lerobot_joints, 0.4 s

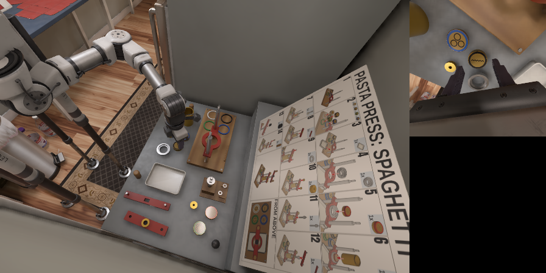R joints -78 87 96 118 95 86 93, 645 139 55, -1 0 -100, 73 -68 -1, 58. Torso joints 608. Camera 834 -251 753, -10 54 -84, 96 27 6
{"j1.pos": -77.9, "j2.pos": 87.1, "j3.pos": 96.0, "j4.pos": 117.8, "j5.pos": 95.2, "j6.pos": 86.4, "j7.pos": 92.5, "grip.pos": 53, "t1.pos": 608.3}

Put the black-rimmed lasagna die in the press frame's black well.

{"j1.pos": -77.7, "j2.pos": 85.1, "j3.pos": 99.6, "j4.pos": 117.1, "j5.pos": 98.6, "j6.pos": 84.1, "j7.pos": 92.7, "grip.pos": 53, "t1.pos": 608.3}
